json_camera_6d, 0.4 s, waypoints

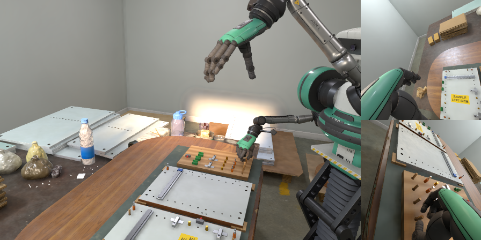R 339 213 1414, -2 94 33, -77 19 -60, 8, tips 18 30 106, 18 64 108, 7 44 74, -10 40 66, -21 39 59. L 125 -111 674, -2 94 33, 97 -6 23, 96, tips 15 12 123, 21 -106 124, 4 -106 125, -13 -107 122, -28 -104 102. Base. Camera 884, 2 -94 -33
{"right": {"position": [0.339, 0.213, 1.414], "rotation": [0.634, 0.267, -0.726, -0.773, 0.192, -0.605], "gripper": 0.008, "thumb": [0.018, 0.030, 0.106], "index": [0.018, 0.064, 0.108], "middle": [0.007, 0.044, 0.074], "ring": [-0.010, 0.040, 0.066], "little": [-0.021, 0.039, 0.059]}, "left": {"position": [0.125, -0.111, 0.674], "rotation": [-0.242, -0.328, 0.913, 0.970, -0.062, 0.234], "gripper": 0.096, "thumb": [0.015, 0.012, 0.123], "index": [0.021, -0.106, 0.124], "middle": [0.004, -0.106, 0.125], "ring": [-0.013, -0.107, 0.122], "little": [-0.028, -0.104, 0.102]}, "base": [0.000, 0.000, 0.000]}

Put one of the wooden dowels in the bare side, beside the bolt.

{"right": {"position": [0.339, 0.214, 1.414], "rotation": [0.634, 0.268, -0.725, -0.773, 0.192, -0.605], "gripper": 0.000, "thumb": [0.018, 0.035, 0.106], "index": [0.019, 0.055, 0.108], "middle": [0.007, 0.044, 0.074], "ring": [-0.010, 0.040, 0.065], "little": [-0.021, 0.039, 0.059]}, "left": {"position": [0.125, -0.111, 0.674], "rotation": [-0.242, -0.328, 0.913, 0.970, -0.063, 0.234], "gripper": 0.096, "thumb": [0.015, 0.012, 0.123], "index": [0.021, -0.106, 0.124], "middle": [0.004, -0.106, 0.125], "ring": [-0.013, -0.107, 0.122], "little": [-0.028, -0.104, 0.102]}, "base": [0.000, 0.000, 0.000]}
